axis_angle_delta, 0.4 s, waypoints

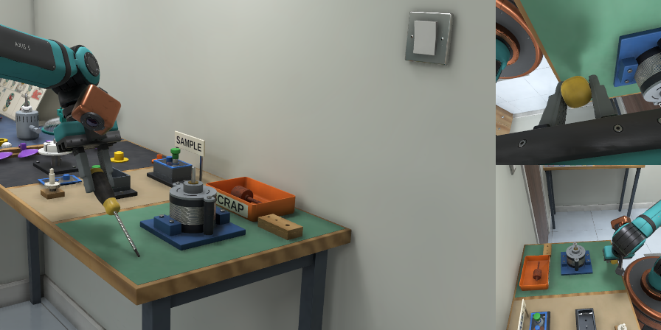R 545 25 98, -13 -43 -90, 95 -30 0, 29. Camera -278 -803 442, 83 51 -25, 53 -85 4

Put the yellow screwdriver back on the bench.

position: 0.9 2.9 -6.8; rotation: 0.97 -0.23 -0.09 2.5; gripper: 2.6
